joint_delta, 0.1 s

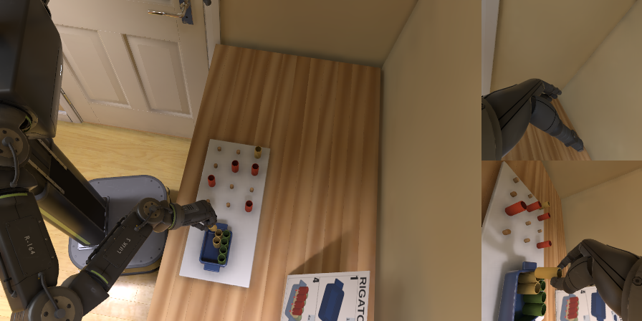R joints 41 71 -87 124 -13 -48 57, 443 -269 128, 40 -32 -86, 81 57 17, 8, tips 13 23 104, 13 51 106, 6 37 54, -8 34 49, -18 33 44. L joints 138 50 -120 138 -133 74 6, 506 136 530, 74 -57 -34, -54 -82 19, 81, tips 13 10 103, 18 -89 104, 3 -89 105, -11 -90 102, -24 -88 86. Torso joints 925. Camera 476 -567 1165, 6 42 -91, 100 -9 2

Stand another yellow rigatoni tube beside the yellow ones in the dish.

R465560517484442533590492t501513496i502487496m500501499r500501499l500501499 L500500500499500500500500
